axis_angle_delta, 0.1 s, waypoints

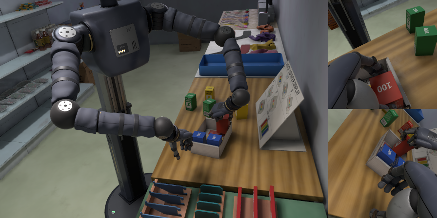R 454 -53 131, 5 7 -100, -36 93 5, 39, tips 15 19 124, 21 74 125, 4 74 125, -12 74 122, -21 38 54. L 403 283 104, -15 38 -91, 93 36 0, 51, tips 15 -13 125, 24 -79 125, 6 -79 125, -11 -43 56, -22 -42 51. Base. Camera 1106 -624 825, -68 54 -49, 67 74 -12

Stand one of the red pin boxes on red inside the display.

right position: 0.0 0.0 0.0; rotation: 0.56 -0.80 -0.23 0.8; thumb: 0.0 -0.1 0.0; index: 0.0 0.0 0.0; middle: -0.1 0.0 0.0; ring: 0.0 0.0 0.0; little: 0.0 0.0 0.0
left position: 0.1 0.1 -1.6; rotation: -0.96 -0.16 -0.24 0.6; gripper: 3.7; thumb: 0.1 -1.2 -0.2; index: 0.0 0.6 -0.1; middle: 0.0 0.6 -0.2; ring: 0.0 0.1 0.0; little: 0.0 0.0 0.0
base: 0.0 0.0 0.0
